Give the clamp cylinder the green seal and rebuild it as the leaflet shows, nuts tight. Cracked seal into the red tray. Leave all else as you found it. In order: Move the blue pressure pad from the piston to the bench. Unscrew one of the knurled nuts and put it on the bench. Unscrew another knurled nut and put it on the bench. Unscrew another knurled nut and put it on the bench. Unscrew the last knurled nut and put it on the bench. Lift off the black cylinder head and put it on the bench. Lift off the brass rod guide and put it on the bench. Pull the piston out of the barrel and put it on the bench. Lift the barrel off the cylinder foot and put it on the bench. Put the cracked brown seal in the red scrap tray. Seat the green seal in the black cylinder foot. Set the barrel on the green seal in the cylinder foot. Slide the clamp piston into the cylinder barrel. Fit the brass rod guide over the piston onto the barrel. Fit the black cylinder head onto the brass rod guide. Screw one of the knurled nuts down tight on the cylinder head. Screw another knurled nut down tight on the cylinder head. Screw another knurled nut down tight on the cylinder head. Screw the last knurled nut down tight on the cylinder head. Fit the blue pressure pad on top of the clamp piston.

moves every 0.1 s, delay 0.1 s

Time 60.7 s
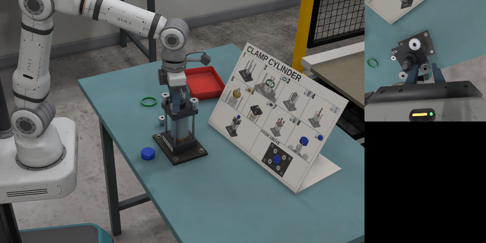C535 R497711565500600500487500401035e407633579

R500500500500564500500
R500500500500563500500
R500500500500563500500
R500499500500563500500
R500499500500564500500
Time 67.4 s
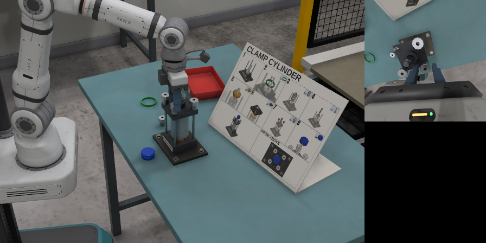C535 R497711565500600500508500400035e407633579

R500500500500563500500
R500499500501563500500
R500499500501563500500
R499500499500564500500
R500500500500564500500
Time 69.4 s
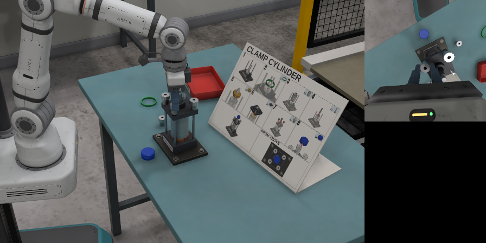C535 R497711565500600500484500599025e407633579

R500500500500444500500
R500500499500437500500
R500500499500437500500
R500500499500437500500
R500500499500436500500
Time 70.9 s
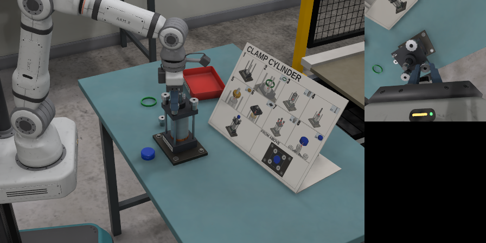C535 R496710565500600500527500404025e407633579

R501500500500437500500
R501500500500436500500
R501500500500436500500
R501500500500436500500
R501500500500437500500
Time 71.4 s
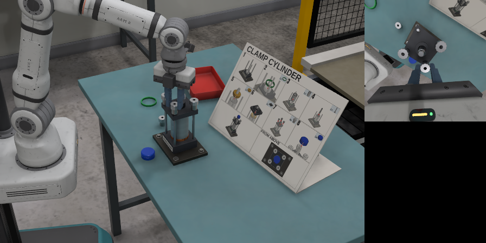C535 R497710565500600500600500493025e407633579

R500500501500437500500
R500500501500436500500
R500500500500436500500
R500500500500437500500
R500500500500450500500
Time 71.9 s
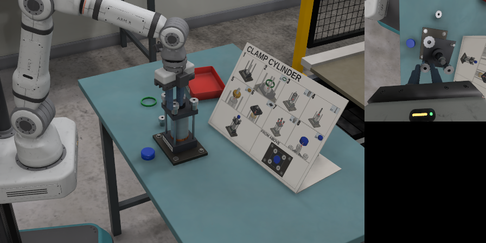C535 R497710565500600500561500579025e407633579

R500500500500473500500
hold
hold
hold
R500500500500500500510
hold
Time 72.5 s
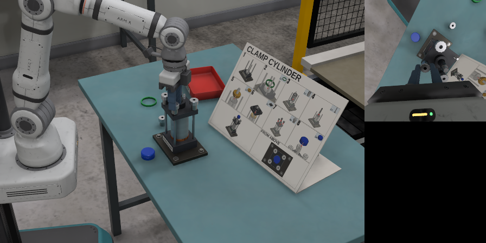C535 R497710565500600500540500592025e407633579

hold
hold
R499500500500513500500
R499500500500537500500
R500500500500556500500
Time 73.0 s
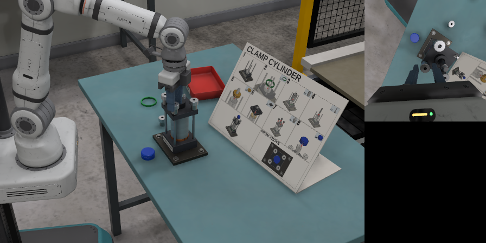C535 R497710565500600500567500574035e407633579

R500499500500563500500
R500500500500564500500
R500500500500564500500
R500500500500564500500
R500499500500564500500
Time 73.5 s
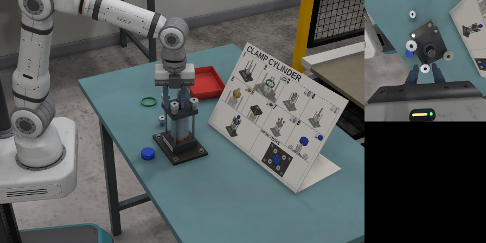C535 R497710565500600500596500473035e407633579

R500499500500564500500
R500500500500564500500
R500500500500564500500
R500500500500564500500
R500500500500564500500
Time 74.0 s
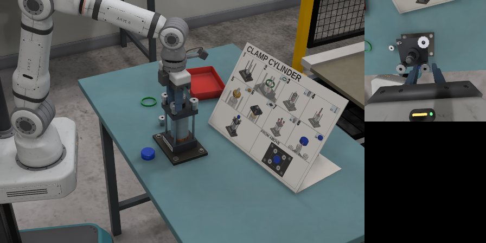C535 R497710565500600500528500404035e407633579

R500500500500564500500
R500500500500551500478
R500500500500527500500
R500500500
hold
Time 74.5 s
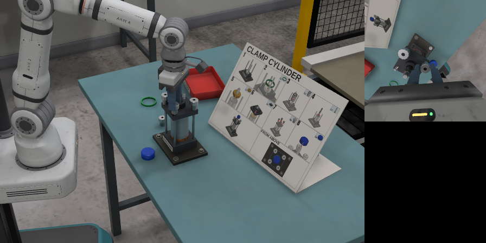C535 R497710565500600500461500408026e407633579

hold
hold
R500500500500487500490
R500499500500463500500
R500499500500444500500
R500499500500437500500
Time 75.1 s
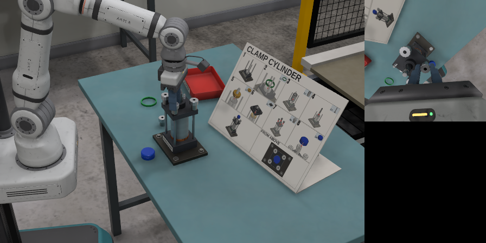C535 R497710565500600500493500400025e407633579

R500499500500436500500
R500499500500436500500
R500499499500436500500
R500499499500436500500
R500499499500436500500
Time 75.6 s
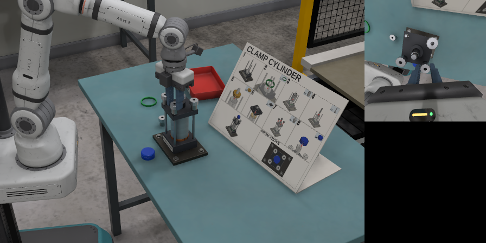C535 R497710565500600500586500449025e407633579

R500499499500436500500
R500499499500436500500
R500499499500436500500
R500499499500436500500
R500500500500436500500
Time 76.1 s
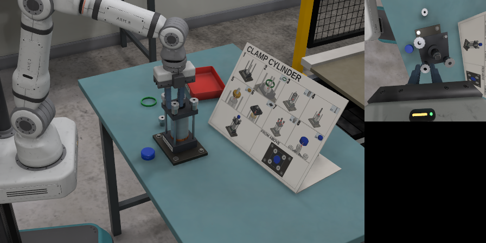C535 R497710565500600501577500564025e407633579

R500498500499449500500
R500494500499473500500
R500493500
hold
R500499500
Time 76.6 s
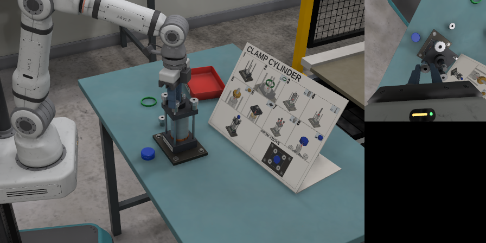C535 R497708565500600499540501592025e407633579

hold
hold
R500487499501503500500
R499475498500509500500
R493471490500525499500
R487480482500540500500
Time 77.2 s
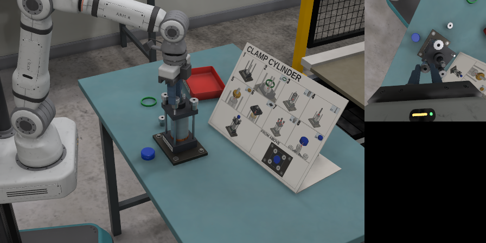C535 R496701564500600500554500584025e405633579

R482502473500549500500
R481524471500551500500
R483542475500551500500
R488549482500551500500
R493553488499550500500
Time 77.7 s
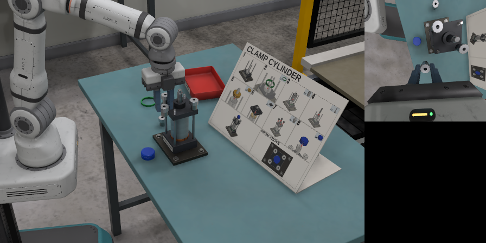C535 R488710552501600501598499521025e401632577

R495555492499550500500
R496555495500551500500
R497554497500551500500
R499548498500551500500
R499542499500548500500
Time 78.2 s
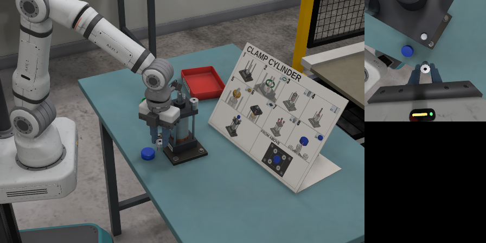C535 R486738549500600500578500438025e410634574

R499532500500534500500
R499523500500518500500
R500511500
R500504500500502500500
hold
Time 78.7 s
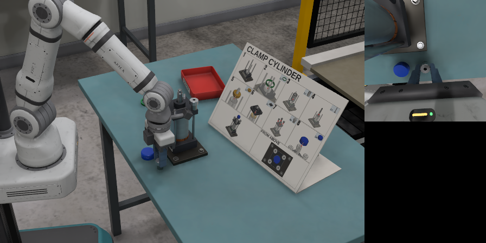C535 R486750549500600500546500411025e416636572

hold
R500500500500500500512
hold
hold
hold
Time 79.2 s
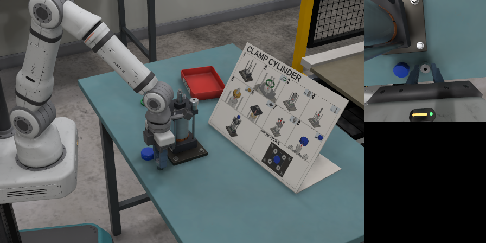C535 R486750549500600500546500411037e416636572

hold
hold
R500486500500503500500
R500472500500510500500
R500457501500529499500
R501450502500548500500
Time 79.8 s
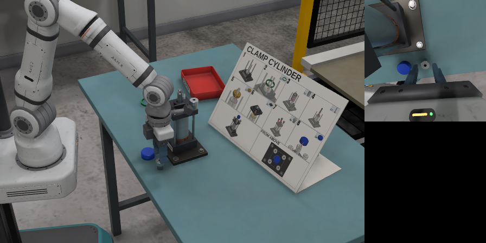C535 R486738549501600500520500402037e411634574

R503445503500558500500
R505444504500561500500
R507445506500561500500
R510446509500561500500
R514447513500561500500
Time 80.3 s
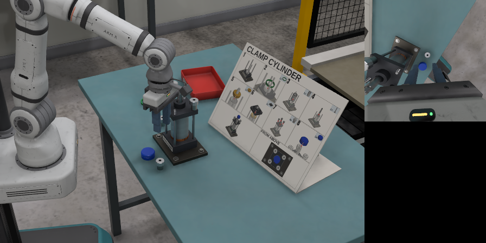C535 R489710552500600499425500434037e402632577

R517449516501562500500
R522454520501562500500
R527460524500561500500
R532472530500561500500
R535487533500561500500
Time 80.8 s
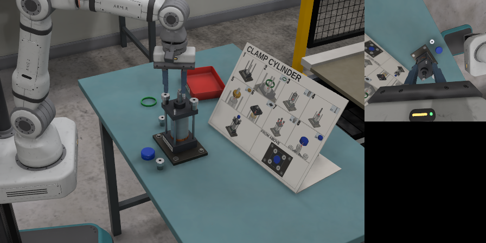C535 R500691563500600499403500524037e409633578

R532512529501562500500
R525532522501561500500
R514543513500558500500
R506543507500552499500
R502535502500533499500
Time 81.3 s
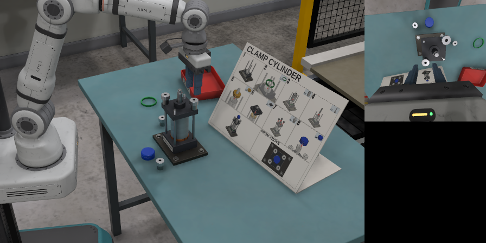C535 R511705573499600500470500595037e419637579

R500525500500514499476
R500513500
hold
R500500500500499500500
hold
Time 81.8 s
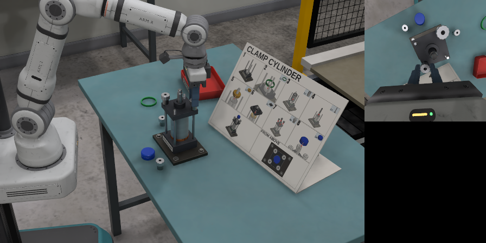C535 R511712573500600500482500598026e420637579

hold
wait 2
R500500500500475500500
R500500500500450500500
R500500500500437500500
R500500500500436500500
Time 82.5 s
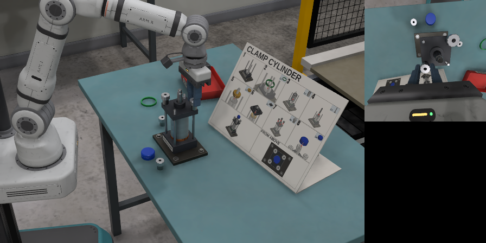C535 R511712573500600500426500567025e420637579

R500500500500436500500
R500500500500436500500
R500500500500436500500
R500500500500436501500
R500500500500437501500
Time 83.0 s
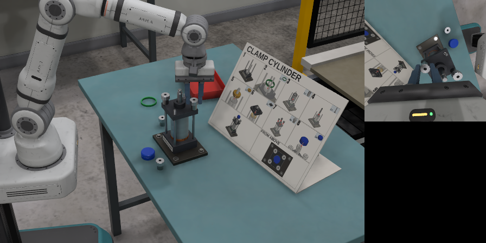C535 R511712573500600500407500463025e420637579

R500500500500437500500
R500500500500437500500
R500500500500436500500
R500500500500436500500
R500500500500436500500
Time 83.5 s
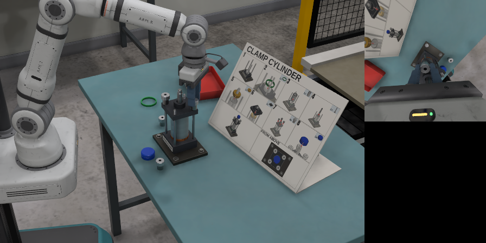C535 R511712573501600500491500400025e420637579

R500500500500437500500
R500500500500437500500
R500500500500437500500
R500500500500436500500
R500500500500436500500
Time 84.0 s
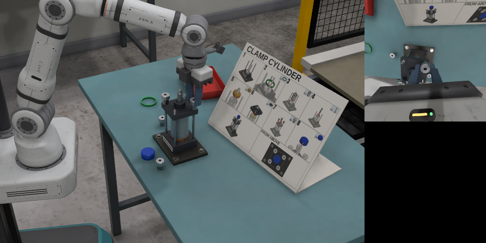C535 R511711573500600500579500438025e420637579

R500500500500436500500
R500500500500437500500
R500500500500437500500
R500500500500436500500
R500500500500436500500
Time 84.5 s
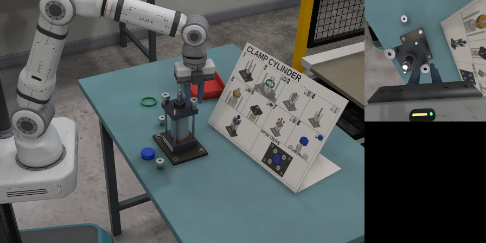C535 R511711573500600500590500543025e420637579

R500500500500436500500
R500500500500441500500
R500500500500461500500
hold
R500500500500497500500
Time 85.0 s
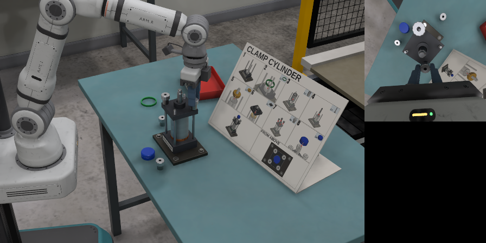C535 R511711573500600500533500594025e420637579

hold
hold
R500500500500500500510
hold
hold
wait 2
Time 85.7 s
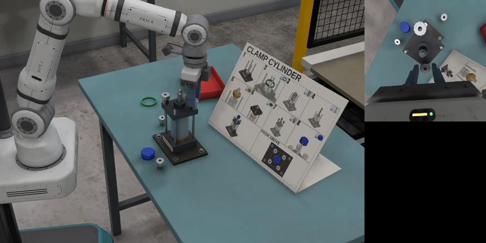C535 R511711573500600500533500594035e420637579

hold
R500499500500513500500
R500499500500537500500
R500500500500556500500
R500500500500563500500
R500500500500563500500
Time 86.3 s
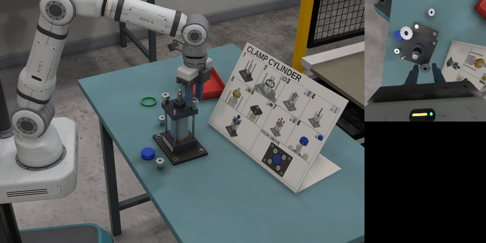C535 R511711573500600500577500564035e420637579

R500500500500563500500
R500500500500563500500
R500500500500564500500
R500499500500564500500
R499499500500563500500
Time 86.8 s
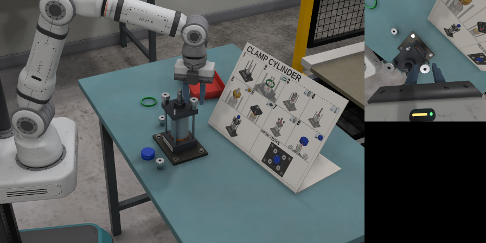C535 R511711573500600500592500460035e420637579

R500499500500563500500
R500500500500563500500
R500500500500564501500
R499500500500564501500
R500500500500564500500
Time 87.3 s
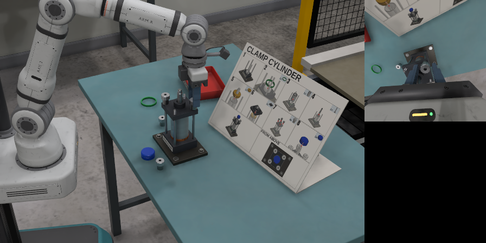C535 R511711573500600500494500400035e420637579

R500500500500563500500
R500500500500563500500
R500500500500563500500
R500500500500563500500
R500500500500564500500
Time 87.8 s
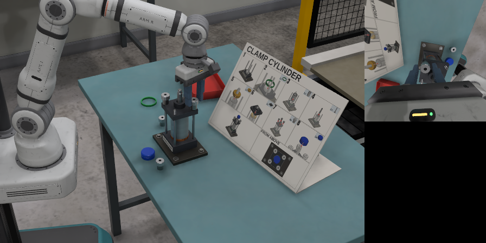C535 R511711573500600500413500450035e420637579

R500500500500564500500
R500500500500563500500
R499500500500563500500
R500500500500564500500
R500499500500564500500
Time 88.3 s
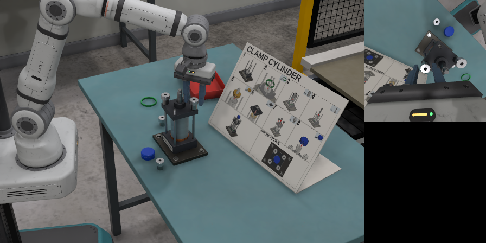C535 R511711573500600500417499556035e420637579

R500499500499563500500
R500500500499550500478
R500500500500527500500
R500500500
hold
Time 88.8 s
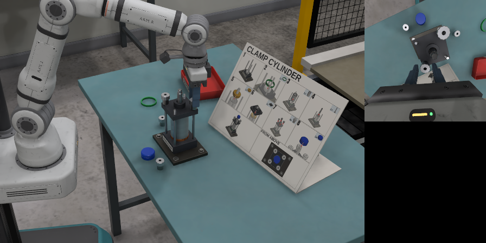C535 R511711573500600500481500598031e420637579

hold
hold
R499500500500487500490
R499500500500463500500
R499500500500444500500
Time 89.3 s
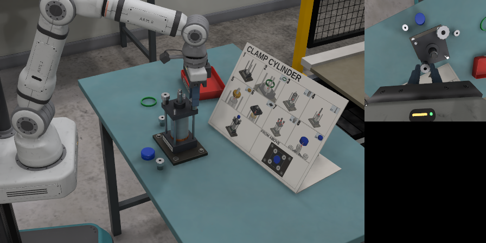C535 R511711573500600500470500595025e420637579

R500500500500437500500
R500500500500437500500
R500500500500437500500
R500500500500436500500
R500500500500436500500
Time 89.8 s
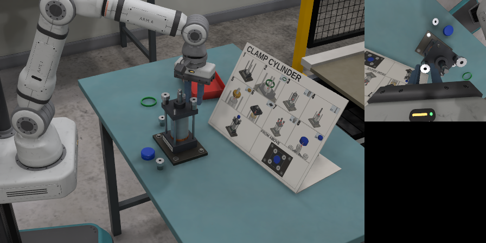C535 R511711573500600500402500518025e420637579

R500500500500436500500
R500500500500437500500
R500500500500437500500
R500500500500436500500
R500500500500436500500
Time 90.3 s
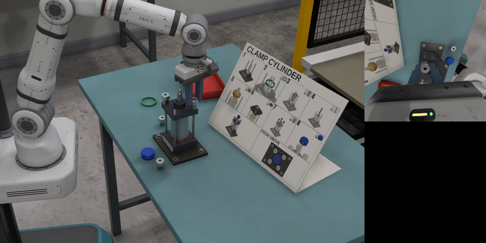C535 R511711573500600500449500414025e420637579

R501500500500436500500
R501500500500437500500
R501500500500437500500
R501500500500437500500
R501500500500436500500
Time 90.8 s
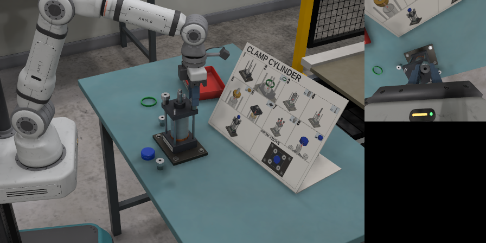C535 R511711572501600500545500411025e419637579

R500500501500436500500
R500500501500436500500
R500500501500437500500
R500500501500437500500
R500500501500436500500
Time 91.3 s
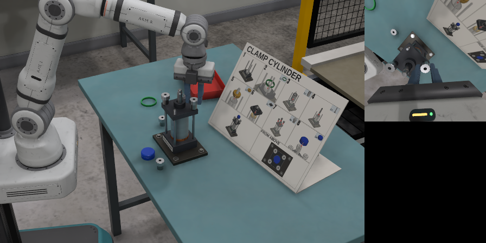C535 R511711572501600500600499500025e420637579

R500500501500436500500
R500500501500437500500
R500500501500437500500
R500500501500449500500
R500500501500473500500
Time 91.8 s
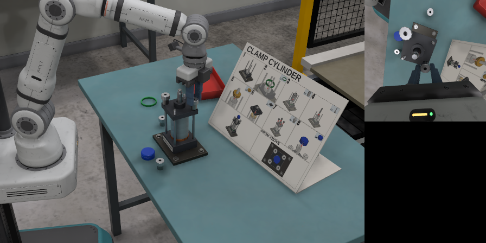C535 R511711572500600500546500589025e420637579

R500500500500492500500
hold
hold
R499500500500500500510
hold
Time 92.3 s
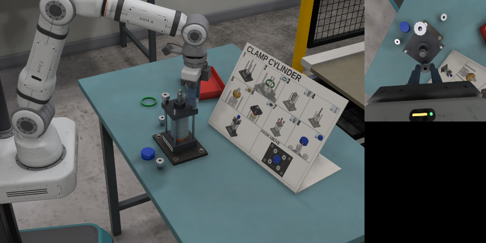C535 R511711573500600500533500595027e420637579

hold
R500499500
R500499500500504500500
R500500500500525500500
R500500500500548500500
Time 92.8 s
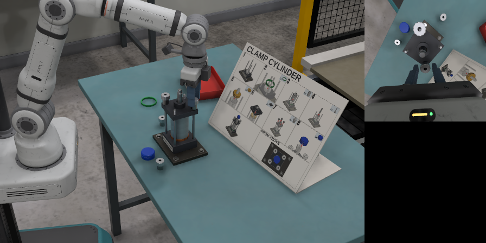C535 R511711573500600501552500585035e420637579

R500500500500561500500
R500499500500563500500
R500500500500563500500
R500500500500563500500
R500500500500564500500
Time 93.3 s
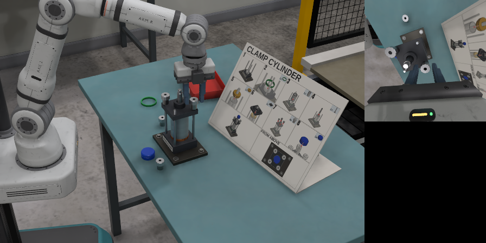C535 R511711573501600501600499492035e419637579

R500499500500564500500
R500500500500563501500
R500500500500563501500
R500500500500563500500
R500500500500564500500
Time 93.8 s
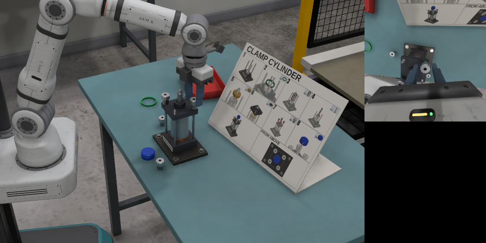C535 R511711573500600500538500407035e420637579

R500500500500564500500
R500500500500564500500
R500500500500563500500
R499499500500563500500
R500500500500563500500
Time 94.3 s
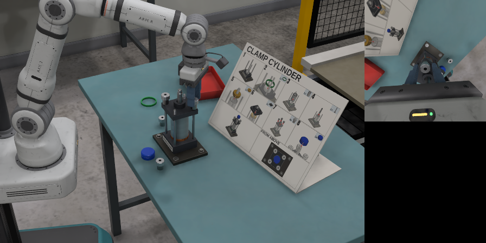C535 R511711573500600500443500418035e420637579

R500500500500564500500
R500500500500564500500
R500500500500563500500
R500500500500563500500
R500499500500563500500
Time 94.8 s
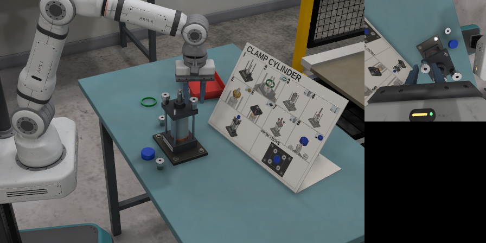C535 R511711573500600500401500515035e420637579

R500499500500564500500
R499500500500564500500
R499500500500564500500
R500500500500559500478
R500500500500538500500
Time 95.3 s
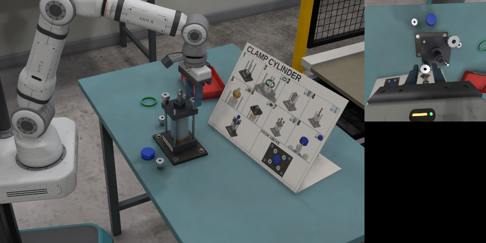C535 R511711573500600500468499595035e420637579

R500500500500516500500
hold
R500500500500496500490
R500500500500475500490
R500500500500452500500
